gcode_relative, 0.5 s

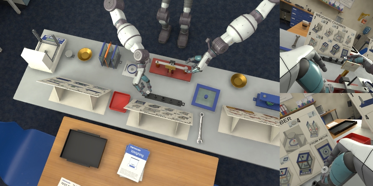R 970 14 63, 46 67 -58, 82 -57 -1, 8, tips 21 37 153, 24 76 155, 9 54 83. L 743 237 124, 13 -81 -58, -98 -18 3, 26, tips 21 -26 153, 22 -90 154, 9 -54 93. Base. Camera 1622 269 1933, -32 -15 -94, -28 96 -6

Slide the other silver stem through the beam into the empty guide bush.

T1 G91 G1 X-48.1 Y0.7 Z62.4 A-0.4 B0.2 C11.0 S0.0
T1 M100 (middle) 0.0 1.1 -2.3
T2 G91 G1 X0.0 Y0.0 Z0.0 A0.0 B0.0 C0.0 S26.4
